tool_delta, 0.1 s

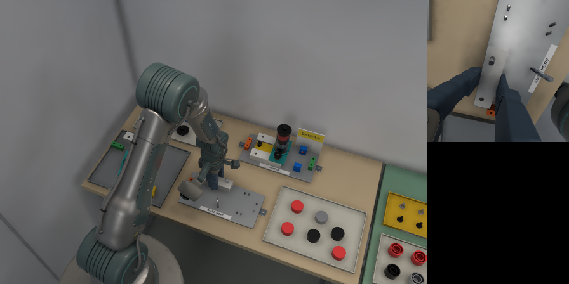R -22 1225 754, 0 100 0, -38 0 -92, 32. Base. Camera 1261, -2 79 61, 100 2 0

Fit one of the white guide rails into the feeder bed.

R500500506500500500468 B500500500
